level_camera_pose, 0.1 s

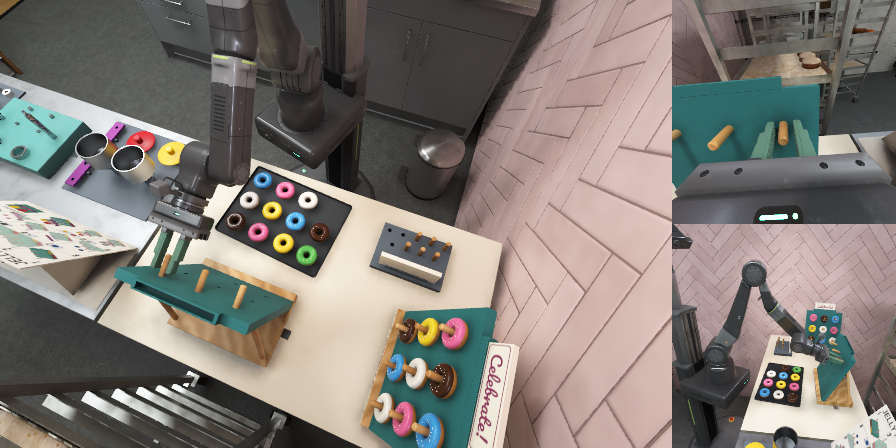R -351 628 195, -35 34 -87, -93 0 37, 26. Base. Camera 888, -1 91 41, 100 1 0
R412657299465534413407500537026 B500500500

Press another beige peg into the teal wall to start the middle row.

R414656302465534413407500537026
